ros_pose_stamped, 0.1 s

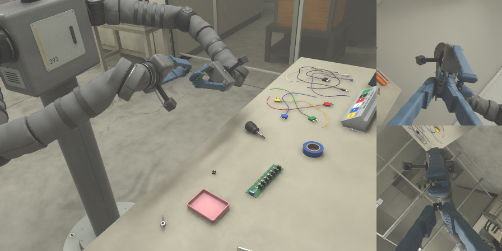R 560 38 1120, 2 96 -29, -60 -22 -76, 11. L 595 55 1081, -8 -94 33, -78 27 57, 9. Camera 1027 -683 1490, -46 70 -55, 87 49 -9
right_pose: {position: {x: 0.5602, y: 0.0379, z: 1.1199}, orientation: {x: -0.760, y: 0.262, z: 0.182, w: 0.565}}
right_gripper: {position: 0.0114}
left_pose: {position: {x: 0.5947, y: 0.0552, z: 1.0806}, orientation: {x: 0.506, y: -0.279, z: 0.330, w: 0.746}}
left_gripper: {position: 0.0094}

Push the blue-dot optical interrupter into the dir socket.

right_pose: {position: {x: 0.5597, y: 0.0411, z: 1.1223}, orientation: {x: -0.749, y: 0.275, z: 0.195, w: 0.571}}
right_gripper: {position: 0.0075}
left_pose: {position: {x: 0.5938, y: 0.0552, z: 1.0813}, orientation: {x: 0.503, y: -0.285, z: 0.326, w: 0.748}}
left_gripper: {position: 0.0002}
